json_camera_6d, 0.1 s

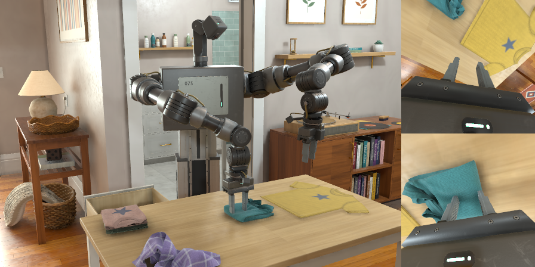R 143 286 1602, 2 98 21, -89 11 -45, 45. L 397 88 1548, -2 96 29, 68 -19 71, 41. Base. Camera 1445, -1 -98 -21
{"right": {"position": [0.143, 0.286, 1.602], "rotation": [0.461, 0.175, -0.870, -0.887, 0.112, -0.448], "gripper": 0.045}, "left": {"position": [0.397, 0.088, 1.548], "rotation": [-0.733, -0.210, 0.647, 0.680, -0.195, 0.707], "gripper": 0.041}, "base": [0.000, 0.000, 0.000]}

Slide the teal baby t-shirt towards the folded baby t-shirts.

{"right": {"position": [0.143, 0.286, 1.602], "rotation": [0.461, 0.176, -0.870, -0.887, 0.111, -0.448], "gripper": 0.045}, "left": {"position": [0.397, 0.088, 1.548], "rotation": [-0.733, -0.210, 0.647, 0.680, -0.195, 0.707], "gripper": 0.041}, "base": [0.000, 0.000, 0.000]}
